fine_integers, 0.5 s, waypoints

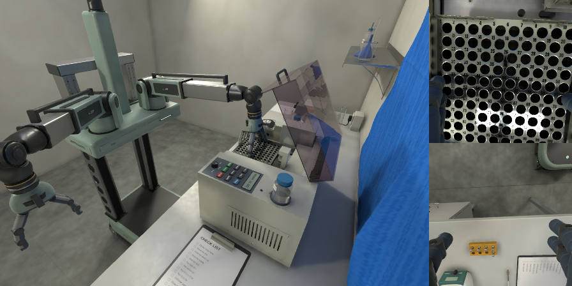R 403 -579 244, 7 0 -100, 0 100 0, 121, tips 0 -70 146, 12 68 147, -12 68 146. L 751 123 256, 18 5 -98, 1 -100 -5, 126, tips 0 82 137, 12 -77 147, -12 -77 147. Camera 996 -640 760, -45 72 -53, 85 53 1
40321,-57864,24445,-58,30742,-29,12103,0,-6984,14553,1152,6837,14694,-1151,6822,14648,75062,12331,25607,-30770,-88,-2759,12610,0,8233,13715,1151,-7696,14676,-1152,-7690,14691

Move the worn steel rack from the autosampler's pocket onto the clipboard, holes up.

40287,-57859,24455,-59,30736,-30,12100,0,-6909,14541,1152,6868,14747,-1151,6859,14637,63738,13185,30128,-30769,-90,-2756,12610,0,12186,10061,1151,-10700,11574,-1151,-10526,11823
